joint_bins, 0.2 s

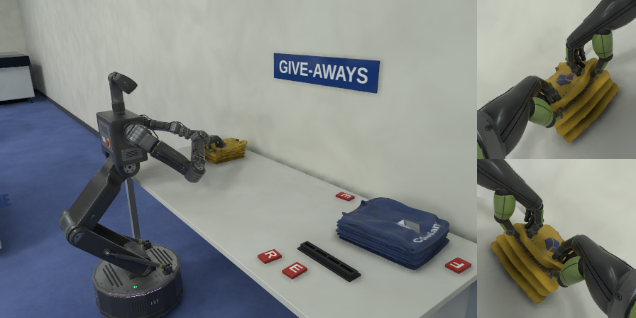R joints 45 31 -52 111 18 -58 41, 561 -48 85, 43 19 -88, 81 36 47, 23, tips 15 31 123, 21 67 125, 4 71 125, -12 67 121, -28 69 109. L joints 67 42 -80 112 17 -50 66, 556 62 80, 42 -20 -89, -81 35 -46, 17, tips 16 -35 122, 21 -66 124, 4 -68 124, -12 -68 122, -28 -71 109. Torso joints 345. Base. Camera -560 -2025 828, 51 79 -34, 83 -55 -3

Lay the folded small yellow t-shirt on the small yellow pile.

128 128 128 128 129 127 128 60 128 128 128 128 128 128 128 126 128 128 129 128 128 128 128 128 128 128 128 129 128 128 23 129 118 125 128 133 126 128 130 127 128 130 128 128 130 128 128 128 128 128
